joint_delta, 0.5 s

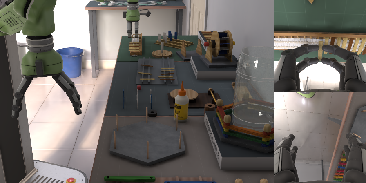R joints 30 -11 80 40 126 140 69, 462 -416 129, 0 0 -100, 89 45 0, 126, tips 18 -74 147, 18 74 147, -18 74 147, -18 -74 147. L joints 65 -3 73 22 37 -112 82, 278 624 40, 0 0 -100, 34 -94 0, 5, tips 18 11 130, 18 -10 131, -18 -11 131, -18 10 131. Torso joints 722. Base. Camera 951 -1079 503, -33 86 -39, 93 35 -1

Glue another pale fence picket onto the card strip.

L496516459496480539494495t500497498i500506497m500506496r500493495 B500500500
